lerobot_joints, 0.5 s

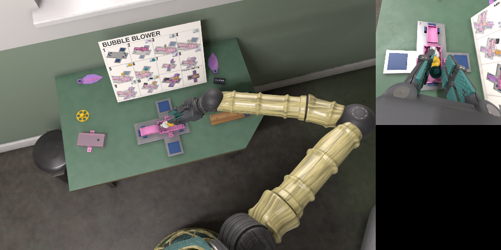R joints 121 87 44 127 92 38 -17, 598 -348 842, 40 50 -77, 78 -63 0, 26. Torso joints 581. Base. Camera 155 -78 2141, 28 -21 -94, -61 -79 0
{"j1.pos": 121.2, "j2.pos": 87.0, "j3.pos": 43.6, "j4.pos": 127.5, "j5.pos": 92.5, "j6.pos": 38.3, "j7.pos": -16.6, "grip.pos": 23, "t1.pos": 581.2, "forward.pos": 0.0, "left.pos": 0.0, "turn_left.pos": 0.0}

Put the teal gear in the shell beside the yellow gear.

{"j1.pos": 120.2, "j2.pos": 86.9, "j3.pos": 42.7, "j4.pos": 126.9, "j5.pos": 92.3, "j6.pos": 36.4, "j7.pos": -17.5, "grip.pos": 19, "t1.pos": 581.2, "forward.pos": -0.1, "left.pos": 0.0, "turn_left.pos": 0.0}
